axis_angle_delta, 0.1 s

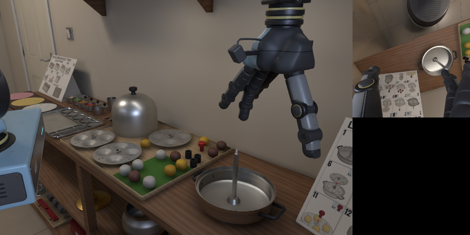R 601 -216 1140, 0 0 -100, 0 100 0, 152, tips 0 -93 176, 30 124 158, 0 90 178, -30 124 158. Camera 260 -597 1328, 34 88 -34, 93 -37 -1

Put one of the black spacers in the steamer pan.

position: 0.0 0.2 -0.1; rotation: -0.01 0.01 -1.00 0.5; thumb: 0.0 0.2 0.0; index: 0.0 0.1 -0.1; middle: 0.0 -0.1 0.0; ring: 0.0 0.1 -0.1
